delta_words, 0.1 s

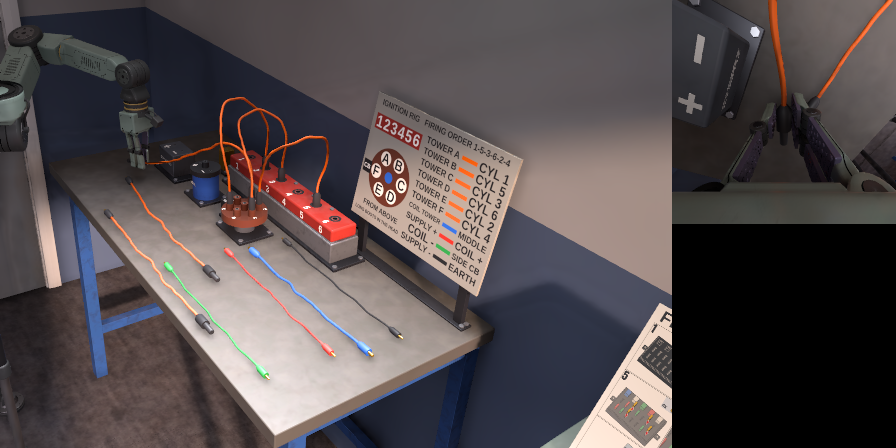R -493 851 1786, 4 100 -6, -48 -3 -88, 18. Base. Camera 909, 3 50 87, 100 -7 0

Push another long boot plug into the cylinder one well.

R right 13 up 29 away 14 tipnear 10 ccw 7 tipleft 8 close 18 B500500500
